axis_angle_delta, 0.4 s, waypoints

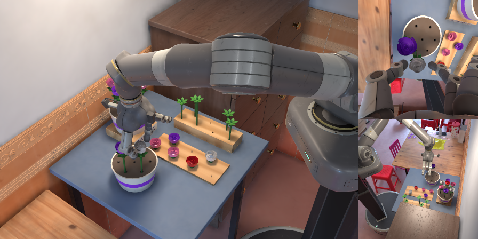R 562 -163 987, -7 -6 -100, -60 -79 9, 51, tips 0 -38 176, 30 124 157, 0 36 179, -30 122 160. Base. Camera 574 713 1827, -11 -75 -65, -99 15 0

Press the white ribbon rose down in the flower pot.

position: 0.0 0.0 0.0; rotation: -0.34 0.93 -0.10 0.1; gripper: 3.9; thumb: 0.0 0.5 0.0; index: 0.0 0.0 0.0; middle: 0.0 -0.7 0.0; ring: 0.0 0.3 -0.3
base: 0.0 0.0 0.0
